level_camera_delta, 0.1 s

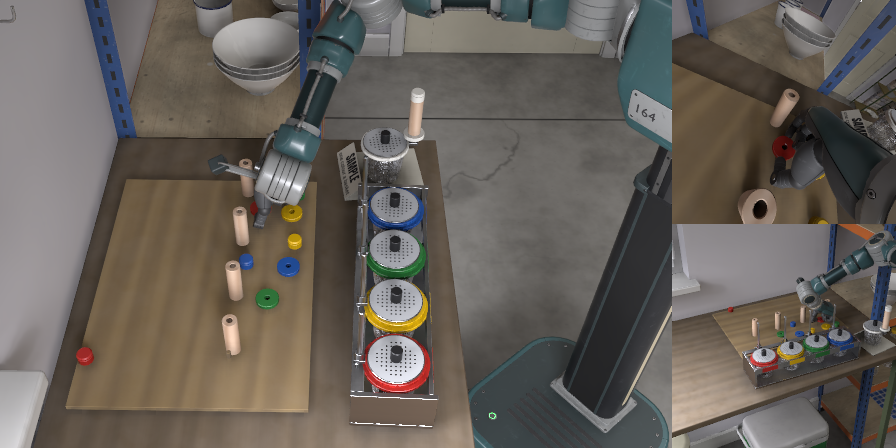R -124 1042 1008, -24 97 2, 10 1 100, 19, tips 17 22 107, 17 70 109, 6 43 74, -10 40 66, -21 39 59. Base. Camera 1047, 1 73 68, 100 -1 0

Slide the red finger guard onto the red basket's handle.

R499496500500500500500t500500498i501498498m500500497r500500497l501500497
